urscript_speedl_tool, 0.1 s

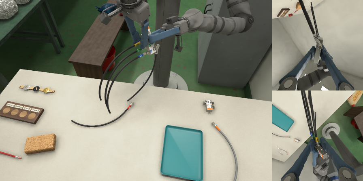R -1 437 568, 13 98 14, -66 -2 75, 21. L 32 447 594, -76 -14 -64, 61 -49 -62, 16. Camera 753, -3 78 62, 100 4 0

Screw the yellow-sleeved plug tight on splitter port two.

speedl(in_tool([0.000, 0.000, 0.000, 0.00, 0.00, 0.00]), a=5) # right
rq_move(212) # right
speedl(in_tool([-0.001, -0.007, 0.003, -0.06, -0.03, -1.59]), a=5) # left
rq_move(255) # left
